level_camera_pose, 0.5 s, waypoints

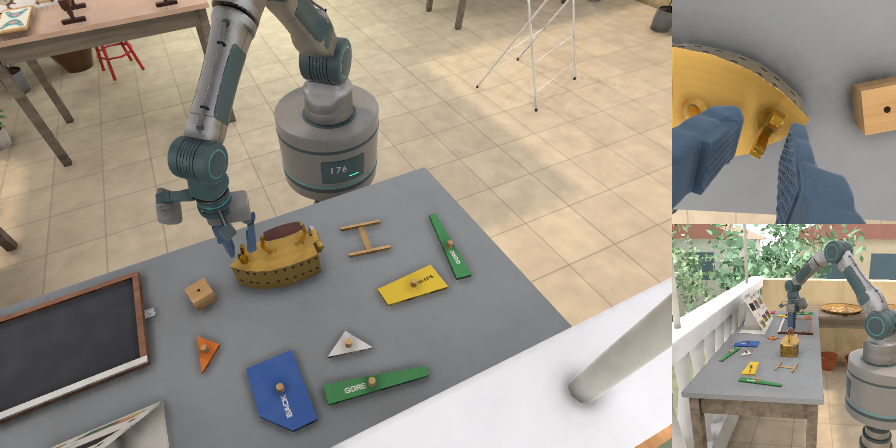R -251 664 524, 0 100 1, -98 1 -18, 29. Base. Camera 793, -3 75 66, 100 4 0
R437666381500600501402501482029 B500500500

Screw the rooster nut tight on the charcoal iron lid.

R440663378500600501475501403029 B500501500
